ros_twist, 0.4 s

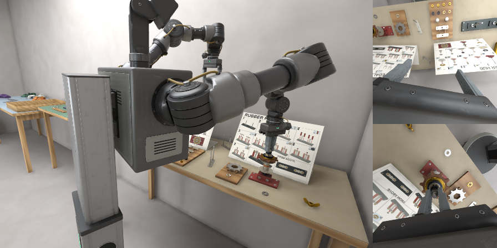R 589 -196 169, 0 -1 -100, -97 24 0, 16. L 591 227 453, 0 0 -100, 0 100 0, 110. Base. Camera -195 -588 488, 58 77 -27, 80 -59 5

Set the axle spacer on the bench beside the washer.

right_twist: {linear: {x: -0.004, y: 0.000, z: 0.076}, angular: {x: 0.01, y: 0.02, z: -0.02}}
right_gripper: {position: 0.008}
left_twist: {linear: {x: 0.000, y: 0.000, z: 0.000}, angular: {x: 0.00, y: 0.00, z: 0.00}}
left_gripper: {position: 0.110}
cmd_vel: {linear: {x: 0.000, y: 0.000}, angular: {z: 0.000}}
